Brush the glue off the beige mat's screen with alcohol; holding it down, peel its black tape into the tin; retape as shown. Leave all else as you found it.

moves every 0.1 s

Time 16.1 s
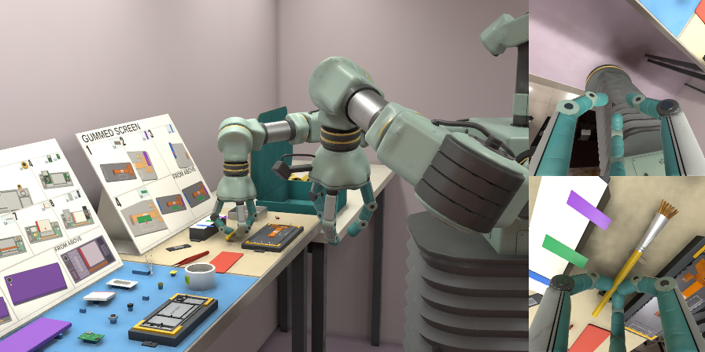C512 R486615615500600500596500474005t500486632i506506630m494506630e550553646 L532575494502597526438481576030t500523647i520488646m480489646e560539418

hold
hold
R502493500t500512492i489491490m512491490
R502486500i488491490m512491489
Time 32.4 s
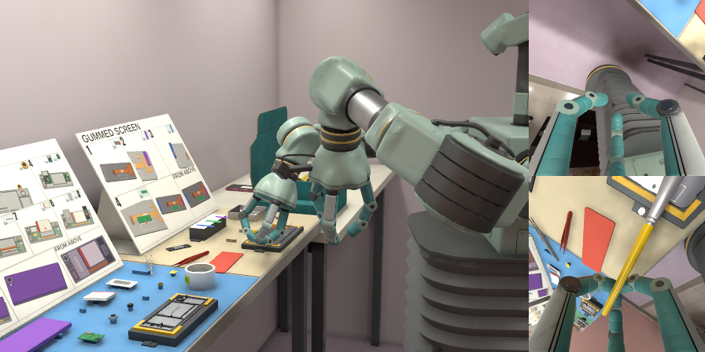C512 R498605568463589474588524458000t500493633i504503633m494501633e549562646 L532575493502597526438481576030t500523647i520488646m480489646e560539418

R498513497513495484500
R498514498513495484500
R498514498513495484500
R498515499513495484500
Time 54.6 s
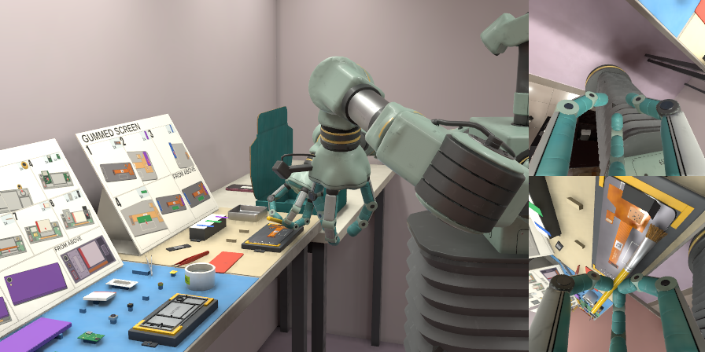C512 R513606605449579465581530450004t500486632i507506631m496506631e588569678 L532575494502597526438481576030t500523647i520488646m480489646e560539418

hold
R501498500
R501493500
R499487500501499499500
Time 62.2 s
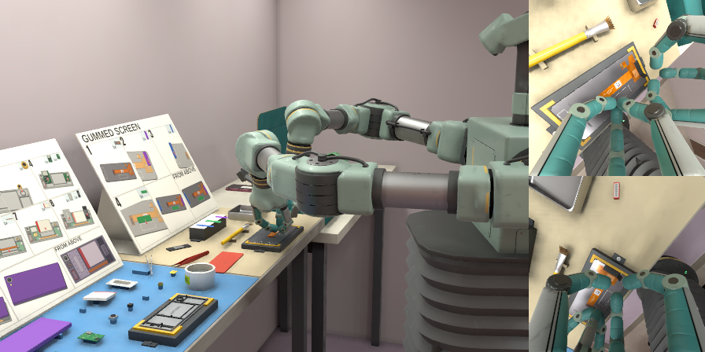C512 R518606628487599504593514467020t500482632i515509632m484509633e578553673 L511606608519584551528446579003t500509647i508495646m492495646e529562513

hold
hold
hold
hold
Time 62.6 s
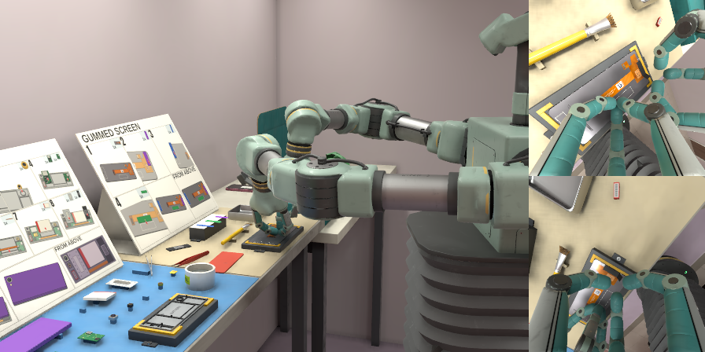C512 R518605628487599504593514467020t500482632i515509632m484509633e578553673 L511608608518584551528445579003t500509647i508495646m492495646e530563513

hold
L501498497
R501498498 L501498496
hold
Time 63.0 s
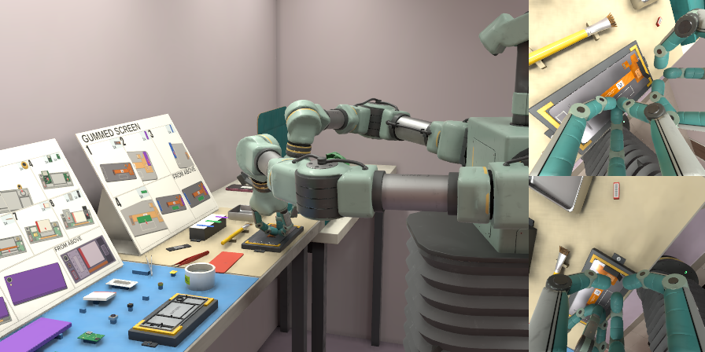C512 R518606628487599504593514466020t500482632i515509632m484509633e578553673 L511608608518584551528445579003t500509647i508495646m492495646e529563513

hold
hold
hold
L502500499
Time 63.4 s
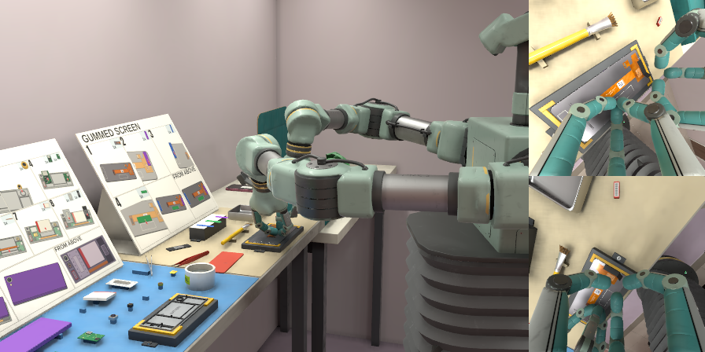C512 R518605628487599504593514467020t500482632i515509632m484509633e577553673 L511608607518584551528445579003t500509647i508495646m492495646e529563513

L502502499
L502504499
L501505499
L501506499
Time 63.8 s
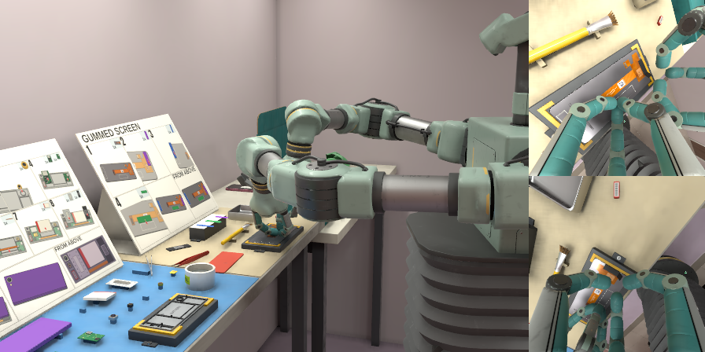C512 R518605628487599504593514467020t500482632i515509632m484509633e577553673 L511609607518584552528445579002t500509647i508496646m492496646e529563513

hold
Li501497502
Lm499496502
Li501496502
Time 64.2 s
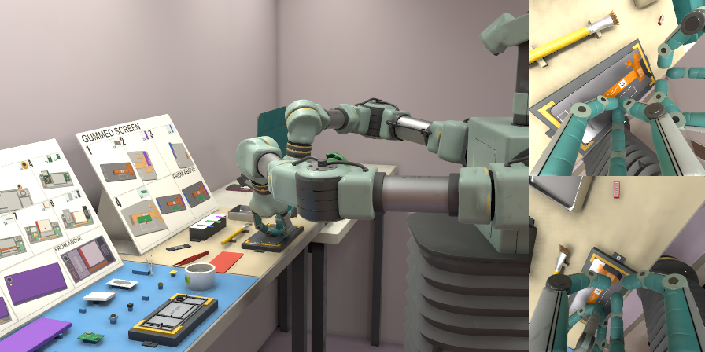C512 R518605628487599504593514467020t500482632i515509632m484509633e577553673 L510609607518584552528445579001t500510647i507498645m492498645e529564513

Li501495502m499495502
Li502495503
Li502494503m499494503
hold
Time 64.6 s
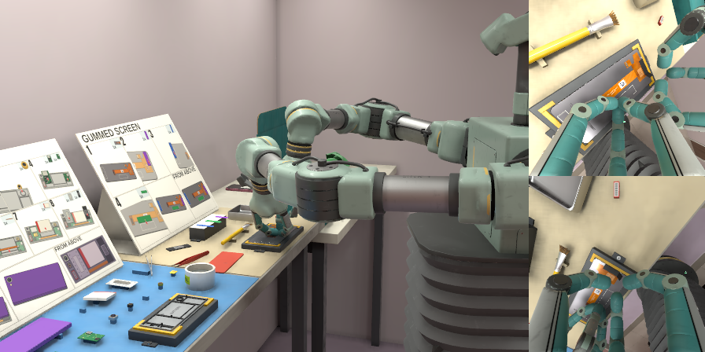C512 R518605628487599504593514467020t500482632i515509632m484509633e577553673 L510609607518584552528445579001t500510647i507498646m492498646e529563513

Li502493503m499493503
R501501499
R500505499 Li503493503m499493503
R500510499 Li503493503m498492503
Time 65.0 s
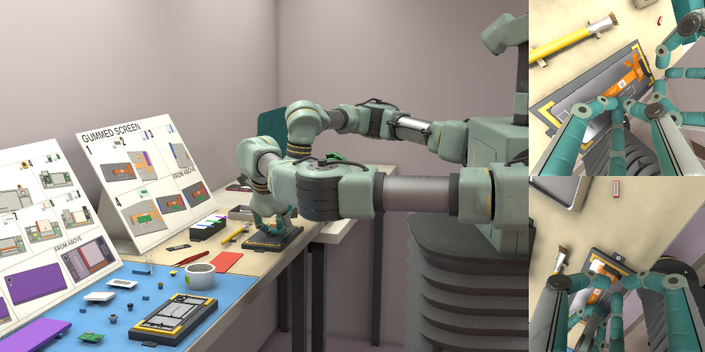C512 R518606628487599504593514467020t500482632i515509632m484509633e577553673 L511609607518584552528445579001t500510647i507497646m492497646e529563513

R500515500 Li503492503
R500515500
R500513500 L502505499m498491503
R500508499 Li503492503
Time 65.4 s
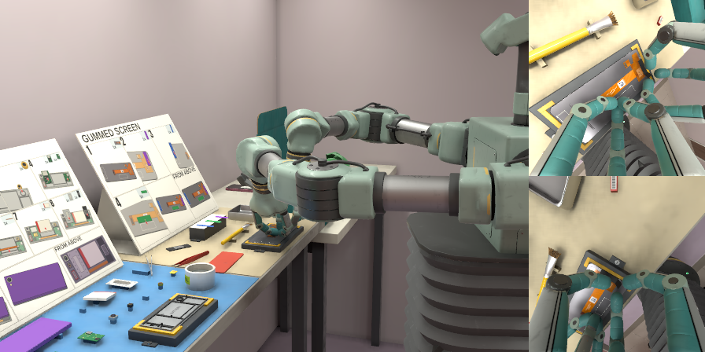C512 R518611628487599504593514467020t500482632i515509632m484509633e577556673 L511609607518584552528445579001t500510647i508497646m493497646e529563513

L501504499i503491503
Lm497491503
R501499499 Lm497491502
Rt500505500i496498500m505498500 L501505499i504491502
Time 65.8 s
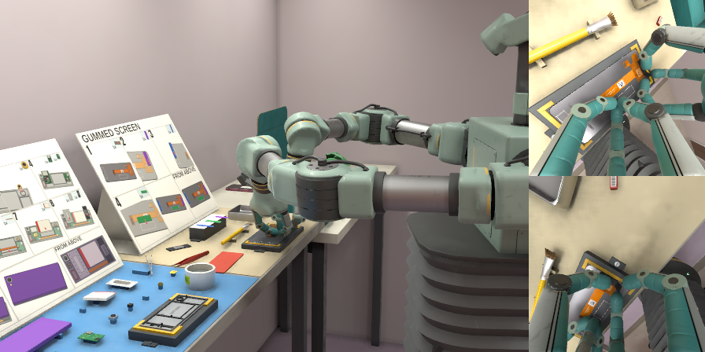C512 R518613628487599504593514467020t500482632i515509632m484509633e577556673 L511609607518584552528445579002t500510647i508496647m493496647e529563513

Lm496491502
Rt500505500m505497500
Rt500504500i496498500m505497500 Li504492503
Rt500504500i496498500m500499499 L501504498
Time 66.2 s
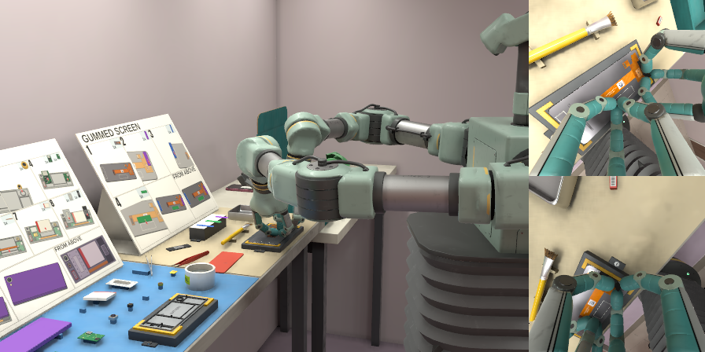C512 R518613628487599504593514467010t500488632i512507632m489506633e577556673 L511609607518584552528445579002t500509647i508495646m492495646e529563513

Rt500504500i501500500m500500499
Rt500505500i501501500 L501505498i504492504m496492504
Rt500505500
Rt500500499i498499499m502499499
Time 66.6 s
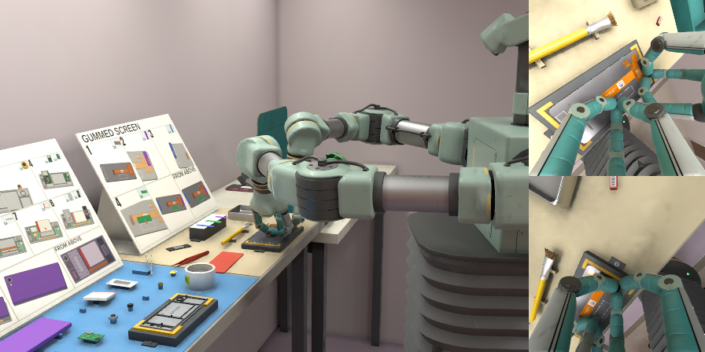C512 R518613628487599504593514467006t500494633i512507633m488506633e577556673 L511609607518583552528445579002t500509647i508495646m493495646e529563513

Rt500501498i494497497m505497497
Rt500503496i491495494m508495494 L501505498m495492504
Rm507496495
Rt500505497m507497496 Li505492504
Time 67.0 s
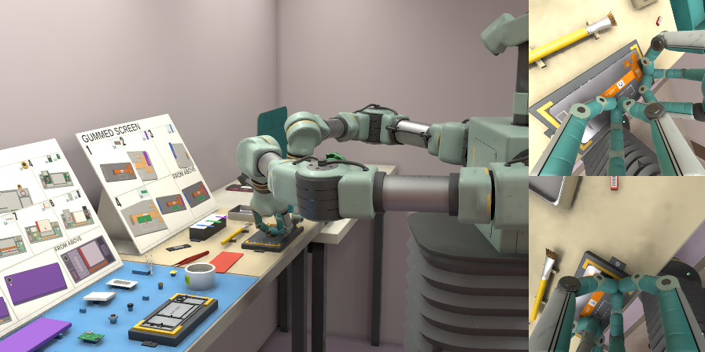C512 R517612628486599504593514467002t500493631i509505631m491505631e577556673 L511609607518583552528445578002t500509647i508495646m493495646e529563513

Rt500506497i493496496m507496496
Rt500506496i493495495m507495495 Lm494491504
Rt500507496i492495495m508495495 L501504499
R501499499i492495494
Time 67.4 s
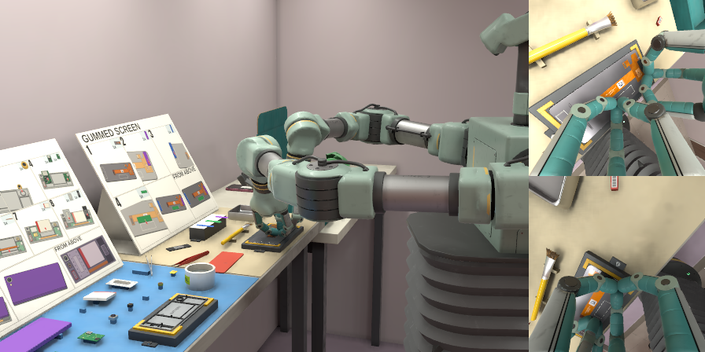C512 R517612628486599504593514467001t500493631i508505631m492505631e577556673 L511609607518583552528445579002t500509647i508495647m493495647e529563513

R500497499
R500495500 L501505498m493492503
R499492500
R498490500t500506496i494495495m506495495 L501504498
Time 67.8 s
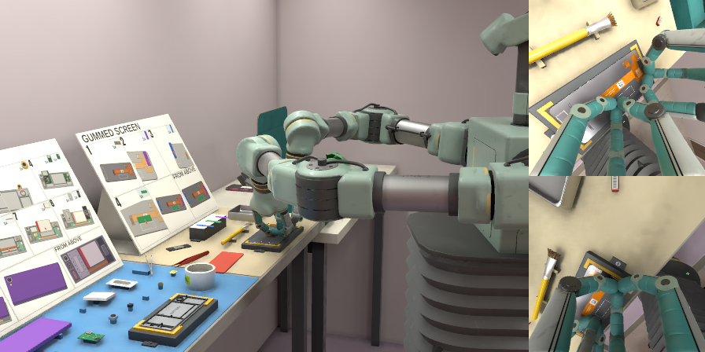C512 R517611628487599504593514467001t500494632i508505631m492505631e577556673 L511609607518584552528445579002t500509647i507495647m492495646e529563513

R496488501t500504497i496496497m504496497
R495487501 Li506492504
R494486501 L501505498
R496489500 Li506493503
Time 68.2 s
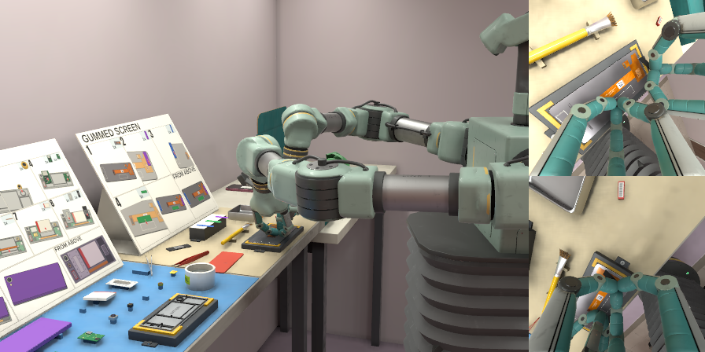C512 R516607629487599504593514467001t500494632i509504632m491504631e576554672 L511609607518584552528445579003t500509647i508495647m492494646e529563513

R498493500 Lm494493504
Li507493503
Lm494493504
hold
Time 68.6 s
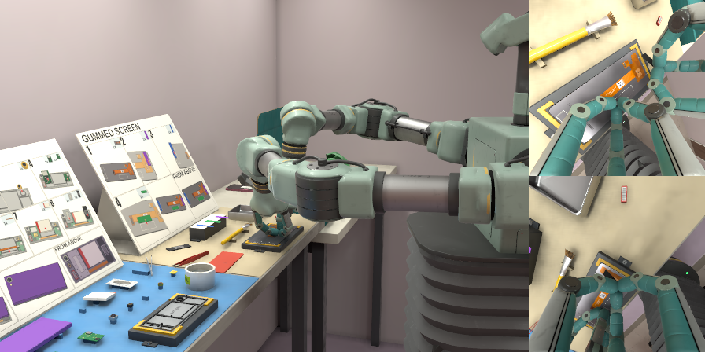C512 R515606629487599504593514467001t500494632i509504632m491504631e576553672 L511609607518584552528445579003t500509647i508495647m492495646e529563513

hold
Lm493493504
L501504498
L500499496
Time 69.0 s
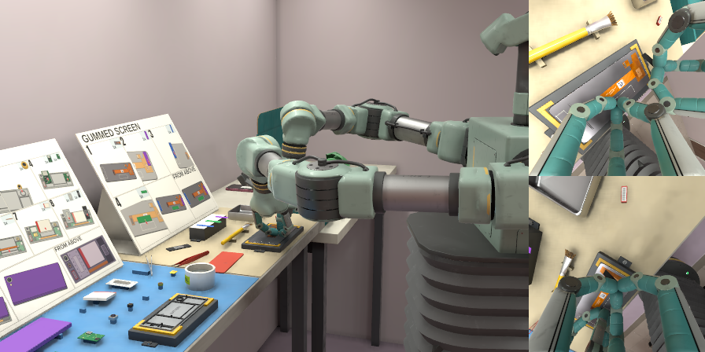C512 R515606629487599504593514467001t500494632i509504632m491504631e576553672 L511609607518584552528445579003t500509647i508495646m492495646e529563512

R500498499 L499493493t500504500i510490503m489491504
R498494501 L497483485499499500500t500513500i518486502m481486503
R494489504501501500500 L495474477498497499500t500520499i526482499m474483499
R488483511501502501500t500505496i496496497m503496497 L494471463496492497500t500517500i520488498m483491498
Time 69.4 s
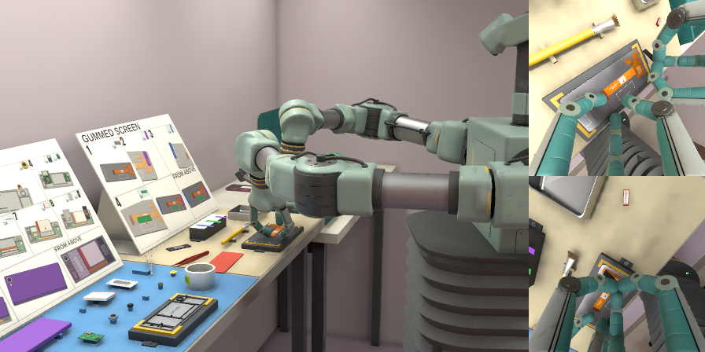C512 R514605630487599504593514467001t500494632i509504632m491504631e576552672 L510606604518584551528446579028t500517647i520486649m480486650e528560509

R482480519502504503500 L493474452493486495500i505499498m496500497
R477483529503509506500 L492479443492482494500i496506499m504505498
R475490536505513508500 L492481441491480494500m505505499
R474496541506517510500 L492483440490480494500i496504500
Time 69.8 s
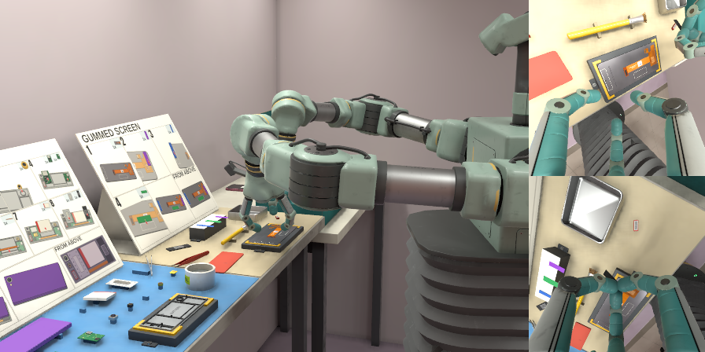C512 R506600639482598509589520458002t500494632i509504632m491504632e576550671 L506597585514587547508452587048t500531647i529483647m472484646e526553493

R474499541507518511500 L492483440490480494500
R476503539506517511500m504496496 L491483440490480493500
R478508535506515510500 L491483440490480493500
R483515527504510507500t500506495i494495495m505495495 L491482440490480493500
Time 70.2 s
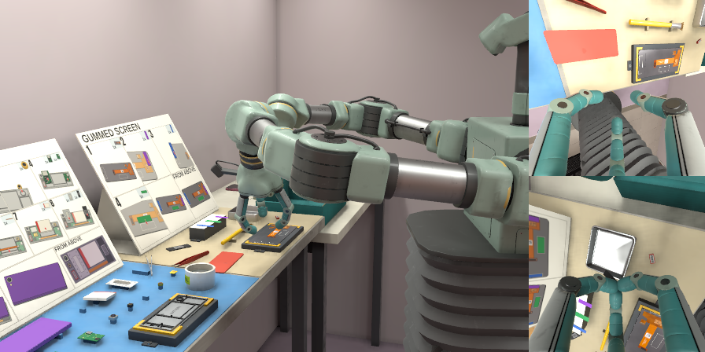C512 R497601654473594520575533443001t500494631i509504632m491504631e576552672 L502591564510592539482463591046t500531647i527484647m473485646e527546478

R488520519503506504500t500505496i496496497m504496497 L492483440490480493500
R493520511m504497497 L492483440491480493500
R496517506 L492483441491481494500
R499510502 L492484446491483494500
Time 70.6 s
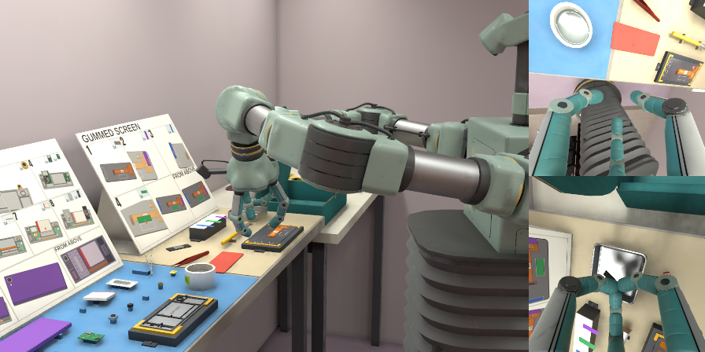C512 R493608659472593524571537440002t500494631i509504632m491504631e576556672 L499586543509595531458476587046t500531647i527485647m473485646e530539466

L493486454492485495500
L495489465494488496500
L497492475496492498500
L499496486
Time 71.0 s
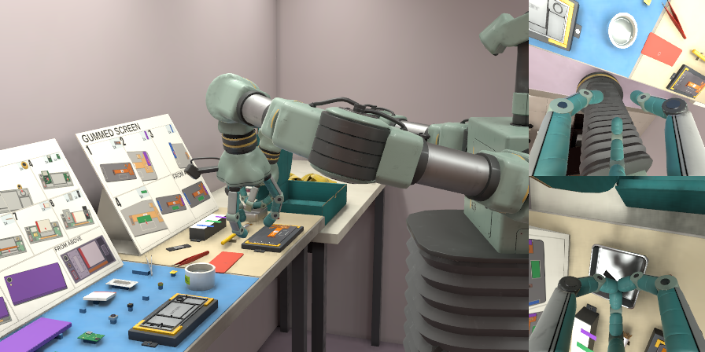C512 R493609660471593524571537440001t500494631i509504632m491504631e576557672 L496582530509596525443485581046t500531647i527485647m473485646e533535459

L500498493499498500500
hold
hold
hold
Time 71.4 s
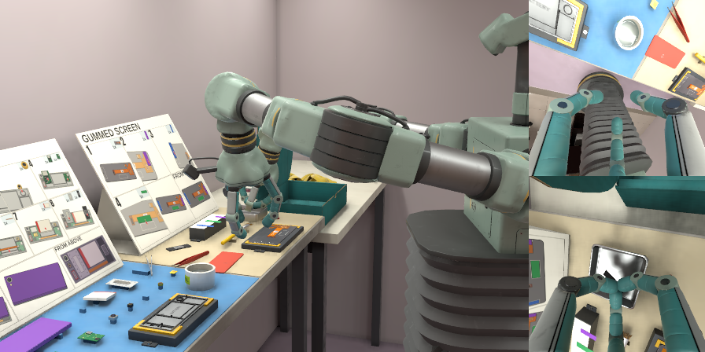C512 R493609660471593524571537441001t500494631i509504632m491504631e576557672 L496582528509597524442486580046t500531647i527485647m473485646e534535459

hold
hold
L502499500
hold
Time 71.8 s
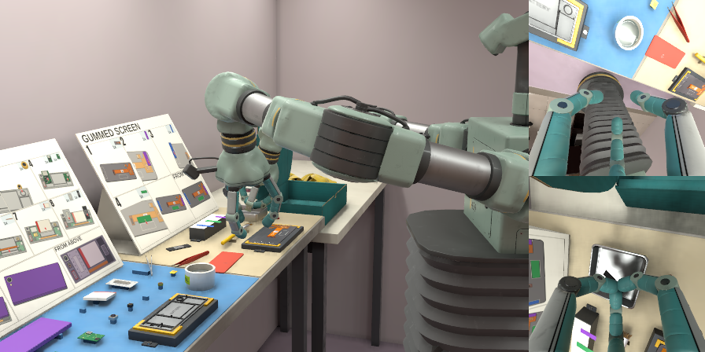C512 R493609659471593524571537441001t500494631i509504632m491504631e576557672 L496582528509597524442486580046t500531647i527485647m473485646e534534459

hold
hold
Rt500504497i497497498m502497499 L501499499
Rt500501499i499499499m501499499
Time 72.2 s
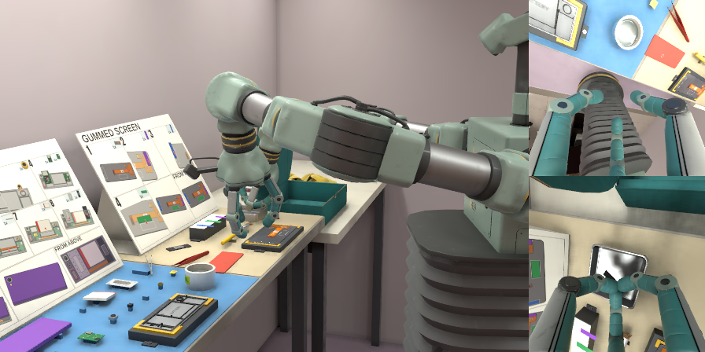C512 R493609660471593524571537441002t500494631i509504632m491504631e576557672 L496582529509597524442486580046t500531647i527485647m473485646e534535459

Rt500499500i501500500m499500500
Rt500498500i502501500m498501500
Rt500497500i503502500m497502500
Rt500496500i504502500m496502500 L501499499
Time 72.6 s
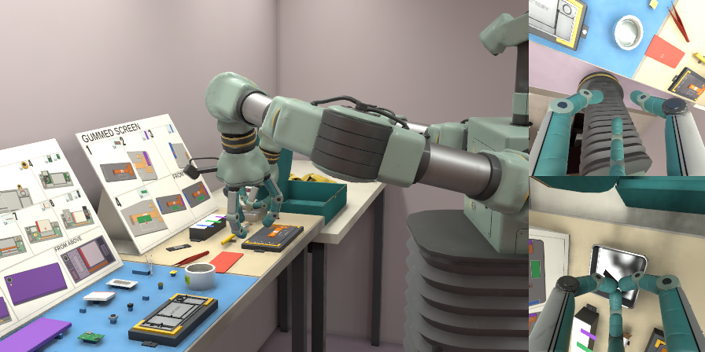C512 R493609660471593524571537441006t500491632i511505632m489505632e576557672 L496582529509597524442486580046t500531647i527485647m473485646e534535459

Rt500492500i505503500m495504500
Ri503502501m497503501
Rt500495501i502502501
hold
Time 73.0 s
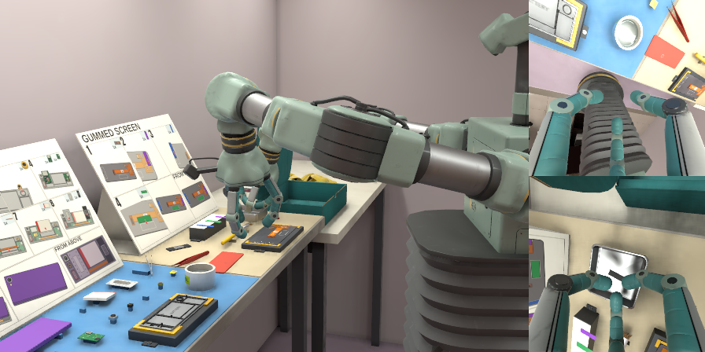C512 R493609659471593524571537441018t500484632i515508632m485508632e576557672 L496582529509597524442486580046t500531647i527485647m473485646e534535459

hold
hold
R499493497
R497487493
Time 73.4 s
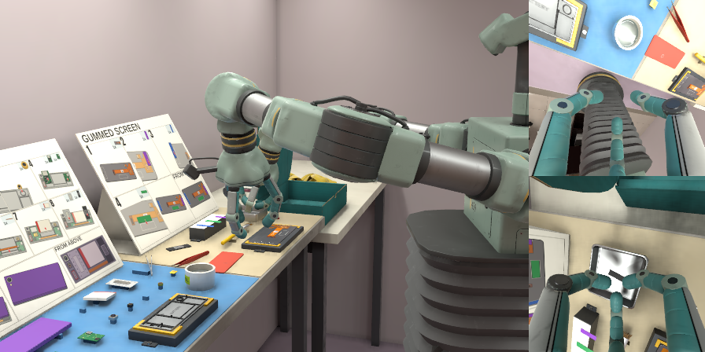C512 R493609659471593524571537441019t500483633i515508633m485508633e576556672 L496582529509597524442486580046t500531647i527485647m473485646e534535459

R492481484500497500500
R487480474500493500500
R480486463500487499500
R475494455499482499500
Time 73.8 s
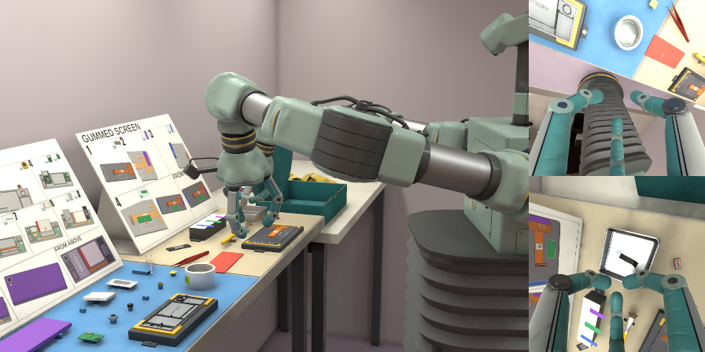C512 R488603652470593522575537446019t500483633i515508633m485508633e570553668 L496582529509597524442486580046t500531647i527485647m473485646e534535459

R475500454499480499500
R477502458499481499500
R483501467500485499500
R489500477500490500500
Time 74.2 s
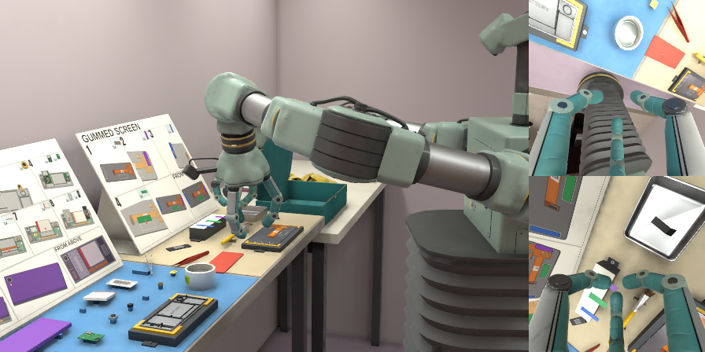C512 R480604637468594514586535464019t500483633i515508633m485508633e562554661 L496582529509597524442486580046t500531647i527485647m473485646e534535459

R495499487
hold
R500498498499499500500
hold
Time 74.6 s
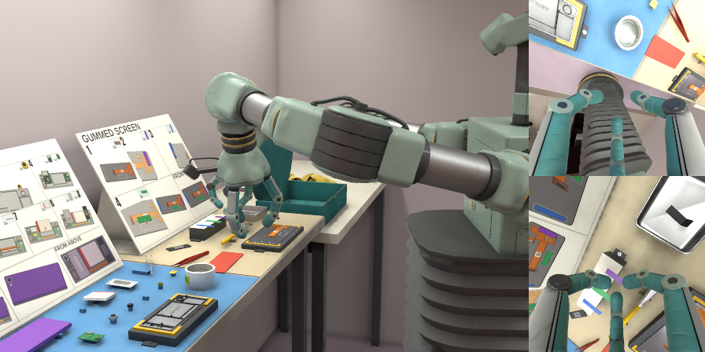C512 R478604634467594512588535468019t500483633i515508633m485508633e560554659 L496582529509597524442485580046t500531647i527485647m473485646e534535459

hold
hold
R500501500
R500505500
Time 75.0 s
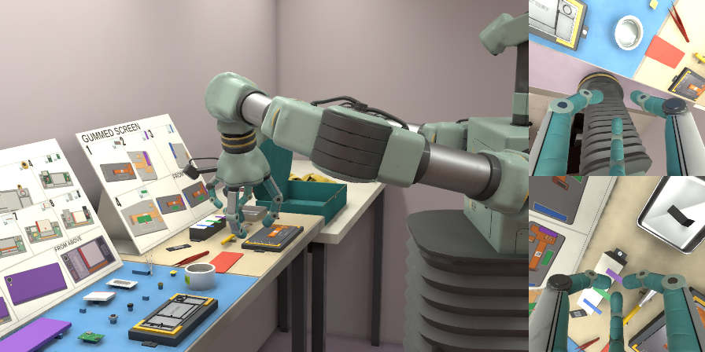C512 R478604634467594511588535468019t500483633i515508633m485508633e560554659 L496582529509597524442485580046t500531647i527485647m473485646e534535459

R499508500501500500500
R498510500
R499509500
R500507500
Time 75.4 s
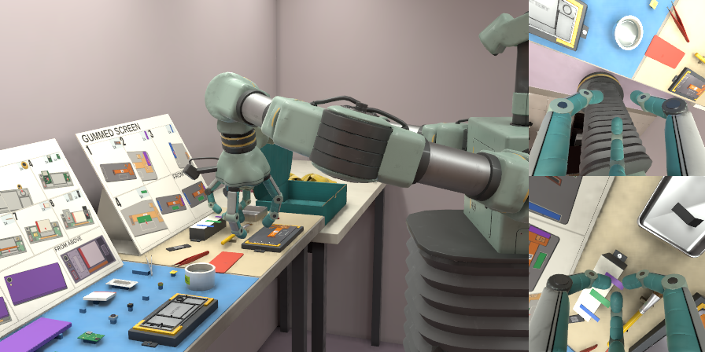C512 R477608634467594512588535468019t500483633i515508633m485508633e560556659 L496582529509597524442486580046t500531647i527485647m473485646e534535459

hold
hold
R501499499
Rt500505500i496498500m504498500
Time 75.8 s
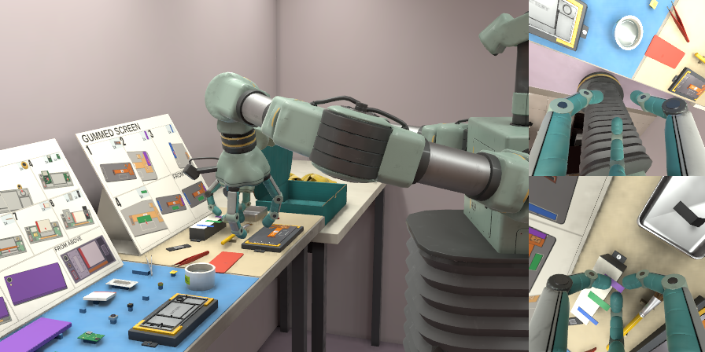C512 R477609634467594512588535468019t500483633i515508633m485508633e560557659 L496582529509597524442486580046t500531647i527485647m473485646e534535459

Rt500506500
Ri495498500m505498500
Rt500502500i498499500m503499500
Rt500501499i497498498m503499498
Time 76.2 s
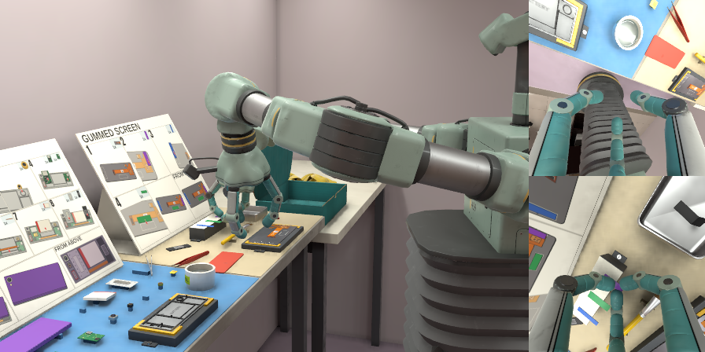C512 R477609634467594512588535468009t500488633i511506633m489506633e560557659 L496582529509597524442485580046t500531647i527485647m473485646e534535459

Rt500502499i497498498m503498498
hold
hold
R501495500
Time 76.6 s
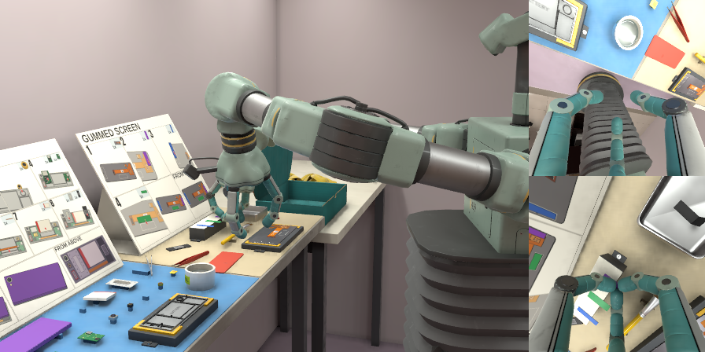C512 R477609634467594512588535468005t500490632i509505632m491505632e560557659 L496582529509597524442485580046t500531647i527485647m473485646e534535459

R500492500i498499499m502499499
R499486500t500501499
R499483500
R507482499499500498500t500501500
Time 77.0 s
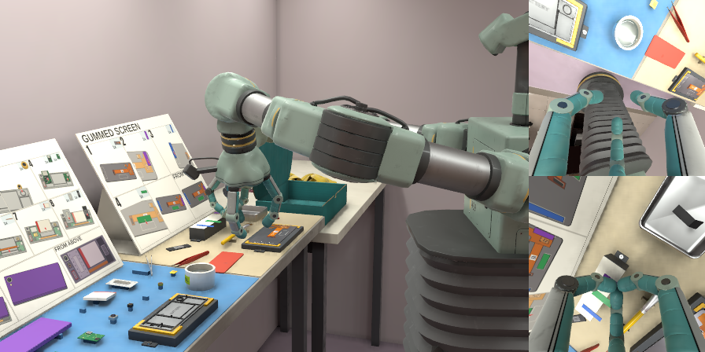C512 R476607635467594512588535468004t500491631i509504632m491505631e559555658 L496582529509597524442486580046t500531647i527485647m473485646e534535459

R517486498498500495500
R533493497497500490500
R544500495495500487500
R553504494495500485500
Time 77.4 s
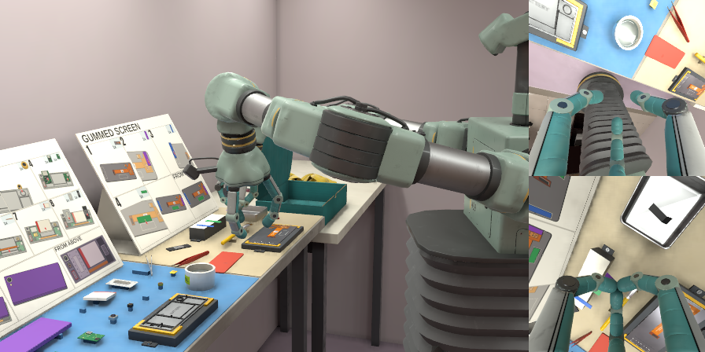C512 R483603634474596510590528467003t500491631i509504631m491505631e562552661 L496582529509597524442485580046t500531647i527485647m473485646e534535459

R556506493494500484500i498500499
R555507493494500483500
R552509493494500483500
R543511492494500483500
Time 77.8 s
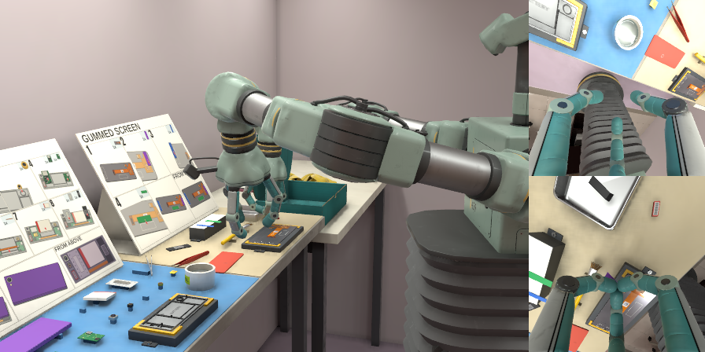C512 R505606631495600502594505466003t500491632i509504631m491505631e568552666 L496582529509597524442485580046t500531647i527485647m473485646e534535459

R533513492494500483500
R523513493495500485500
R515511494496500488500
R509506496497500493500
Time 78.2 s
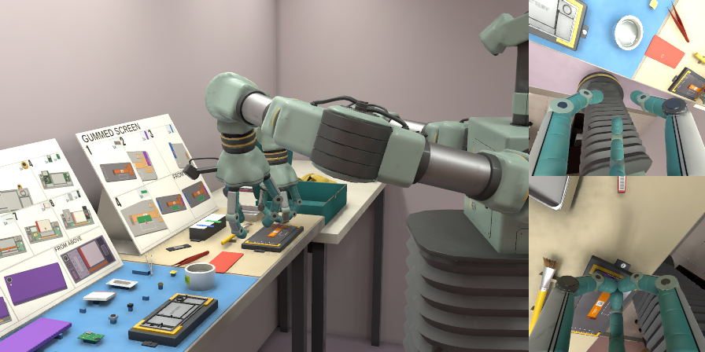C512 R515611629513599495593486466003t500491631i509504631m491505631e569554666 L496582529509597524442486580046t500531647i527485647m473485646e534535459

hold
Rm502499499
hold
hold
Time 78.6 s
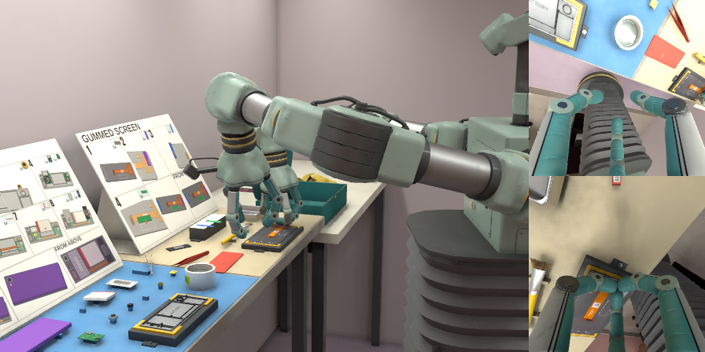C512 R516612628516599494593483466003t500491631i509505632m491505632e568554666 L496582529509597524442486580046t500531647i527485647m473485646e534535459

R501499499500499500500
R500500499i498499499
R500501498
R501502499
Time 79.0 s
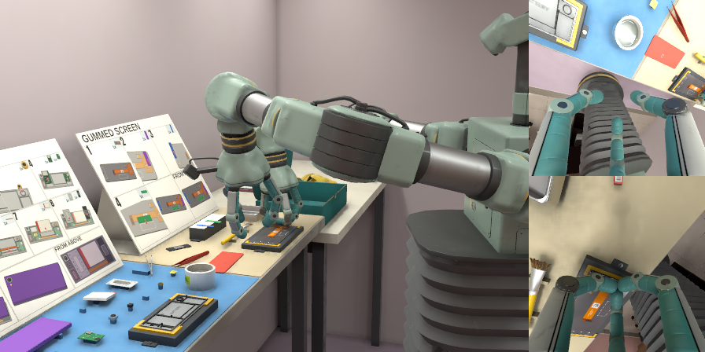C512 R516612628516598494593483467003t500491631i509505632m491505632e568554666 L496582529509597524442486580046t500531647i527485647m473485646e534535459

R501503499
R501503499
R501503499
Rt500500501
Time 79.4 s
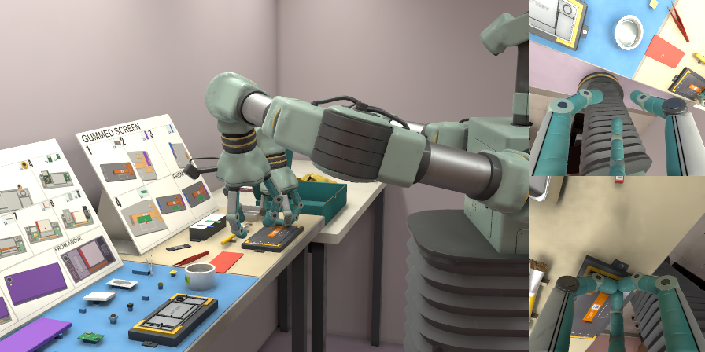C512 R516613628516599494593483467003t500492630i509505632m491505632e568555666 L496582529509597524442485580046t500531647i527485647m473485646e534535459

hold
hold
hold
R501499499
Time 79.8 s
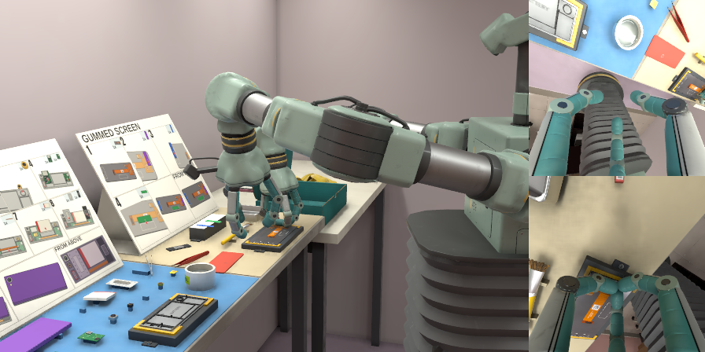C512 R516613628516599494593483467003t500493630i509505632m491505632e568555666 L496582529509597524442485580046t500531647i527485647m473485646e534535459

hold
hold
hold
R501498499
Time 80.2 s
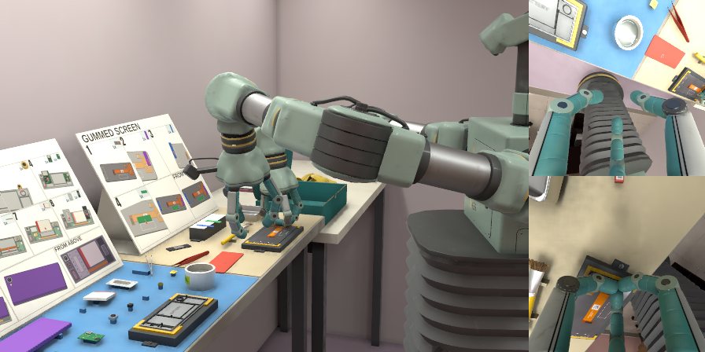C512 R516613628516599494593483467003t500493630i509505632m491505632e568555666 L496582529509597524442486580046t500531647i527485647m473485646e534535459

hold
hold
R501499499
hold
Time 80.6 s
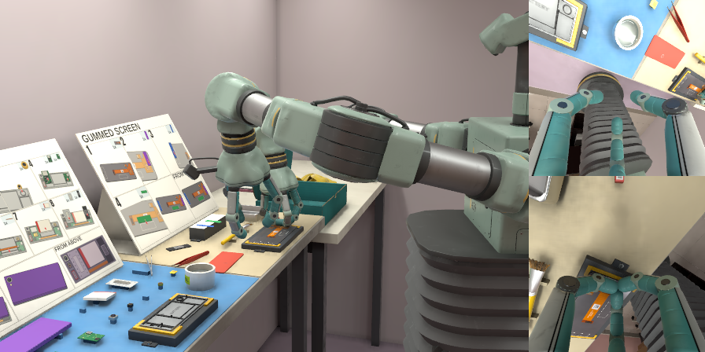C512 R516613628516599494593483467003t500492631i509505632m491505632e568555666 L496582529509597524442486580046t500531647i527485647m473485646e534535459

R501501499t500499501i499499499m501500499
R502502499t500496502i501501500m498501500
R503502499t500494502i503502501m497502501
Rt500491503i505503501m495503501
